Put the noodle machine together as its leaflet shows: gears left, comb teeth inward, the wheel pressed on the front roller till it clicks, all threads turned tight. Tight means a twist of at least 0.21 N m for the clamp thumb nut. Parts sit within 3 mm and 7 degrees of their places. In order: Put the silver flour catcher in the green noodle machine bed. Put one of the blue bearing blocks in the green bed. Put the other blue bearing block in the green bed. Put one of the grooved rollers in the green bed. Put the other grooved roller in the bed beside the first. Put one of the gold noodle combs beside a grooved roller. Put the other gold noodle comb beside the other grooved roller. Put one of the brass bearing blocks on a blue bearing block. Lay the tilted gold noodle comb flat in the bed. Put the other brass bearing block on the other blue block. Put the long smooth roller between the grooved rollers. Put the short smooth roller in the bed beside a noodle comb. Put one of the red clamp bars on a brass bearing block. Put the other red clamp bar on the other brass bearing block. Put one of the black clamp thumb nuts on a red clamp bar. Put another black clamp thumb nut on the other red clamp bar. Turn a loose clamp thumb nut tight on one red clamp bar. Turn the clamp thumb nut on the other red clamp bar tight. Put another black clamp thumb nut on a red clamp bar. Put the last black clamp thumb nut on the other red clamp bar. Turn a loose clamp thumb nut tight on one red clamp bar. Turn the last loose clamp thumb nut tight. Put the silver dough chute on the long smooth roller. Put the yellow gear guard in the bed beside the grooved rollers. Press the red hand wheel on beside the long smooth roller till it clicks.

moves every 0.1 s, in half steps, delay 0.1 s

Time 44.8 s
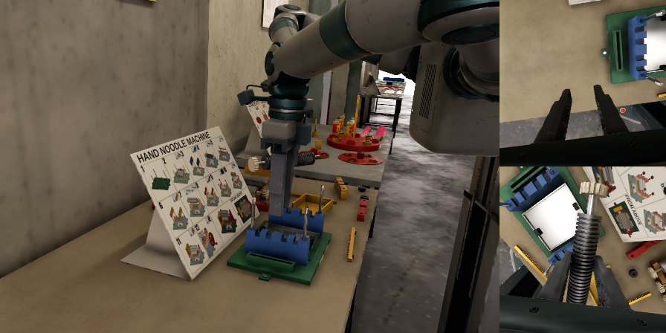C516 R528569509501600501448500585037e531475590 L517571429500600500537500593038e554481356

R482504411499414502500e478526412
R486546424499428502500e477552422
R491596452499452502500e479576442
R496626478e482592466
R501628496e487592481
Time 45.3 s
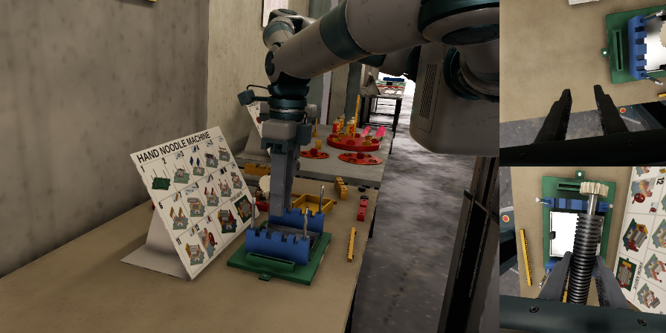C516 R524574490500600501408500540037e526482572 L518571429500600500537500593038e554481356

R503612503e492580488
R505574504500500500500e496552489
R505534504e498528496
Re500508497
hold
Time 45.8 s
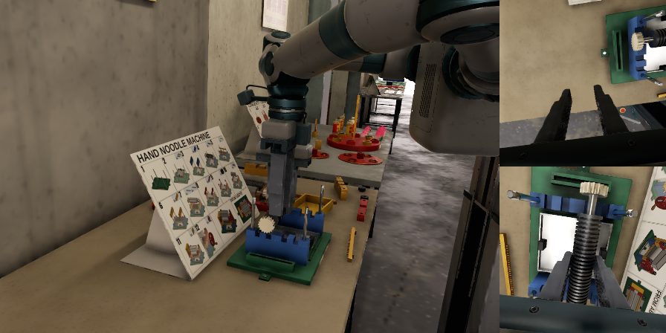C516 R524597490500600501407500537037e524497568 L517571429500600500537500593038e554481356

hold
R505502504497500500500
R506512505
R506522505
R505526504
